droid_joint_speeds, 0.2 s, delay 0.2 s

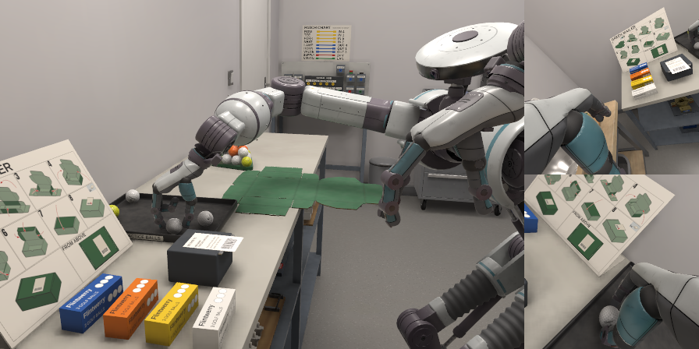R joints 137 33 -105 93 64 -66 72, 890 -80 39, 0 1 -100, 100 -7 0, 22, tips 21 28 154, 22 87 155, 8 55 92. L joints 35 80 46 121 87 -101 24, 517 521 277, 0 0 -100, -100 0 0, 119, tips 21 14 152, 30 -130 154, 6 -130 154. Torso joints 288. Base. Camera 862 1070 494, -17 -95 -28, -98 18 1

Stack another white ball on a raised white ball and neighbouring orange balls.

[0.11, 0.15, 0.04, 0.11, 0.09, -0.09, -0.07, 0.94, 0.000, 0.006, 0.001, 0.000, 0.000, 0.000, 0.000, 0.001, -0.013, 0.00, 0.01, 0.00, 0.00, 0.01, 0.00, 0.01, 0.00, 0.000, 0.000, 0.000, 0.000, 0.000, 0.000, 0.000, 0.000, 0.000, -0.003, 0.000, 0.000, 0.00]
